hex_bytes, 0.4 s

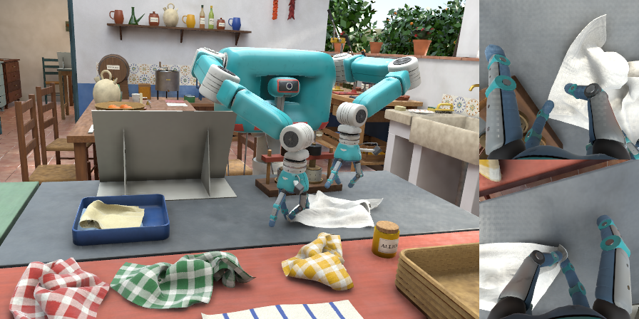R 153 424 1010, 0 100 1, -72 -1 69, 0, tips 0 -3 121, 75 0 122, 0 6 125, -75 0 122. L 345 391 1214, 1 100 0, 67 -1 -74, 28, tips 0 20 123, 93 0 112, 0 -21 123, -92 0 112. Base. Camera 452, 1 26 96, 100 -4 0

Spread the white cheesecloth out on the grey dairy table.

7FA7417368A8834882FFF8008008008008008008008008008008008007007BA809808801856C80800800800800800800800800800800800800800800800
